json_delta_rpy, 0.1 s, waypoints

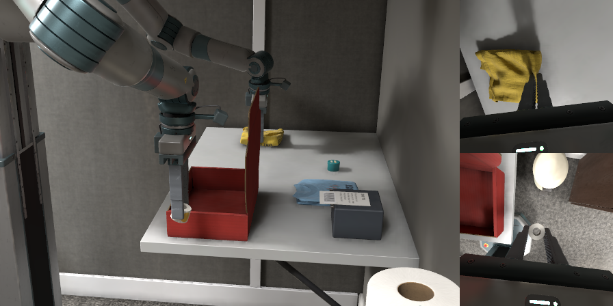R 400 -268 128, 0 0 -100, 0 -100 0, 35. L 499 520 32, 0 17 -99, 5 -98 -17, 5. Base. Camera 646 -1348 634, -12 94 -33, 99 13 0

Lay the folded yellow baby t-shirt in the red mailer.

{"right": {"position": {"x": 0.0, "y": 0.1, "z": 0.7}, "rotation": {"roll": 0.2, "pitch": -0.2, "yaw": 0.4}, "grip": 0.25}, "left": {"position": {"x": -2.5, "y": -2.4, "z": 44.9}, "rotation": {"roll": 0.2, "pitch": 0.3, "yaw": 0.1}, "grip": 0.00}, "base": {"forward": -0.2, "left": 0.0, "turn_left": 0.0}}
